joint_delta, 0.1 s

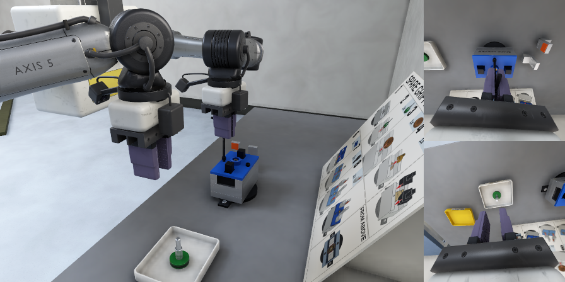R joints 92 67 -81 111 95 -100 44, 463 -367 185, 0 0 -100, -1 100 0, 22. L joints 86 0 -81 85 85 -99 72, 477 -117 147, 0 0 -100, 21 98 0, 5. Torso joints 283. Base. Camera 701 -684 390, -38 83 -40, 91 41 -2

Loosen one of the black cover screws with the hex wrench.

R497501498502498503500500 L489501506503489493790495 T502 B500500500
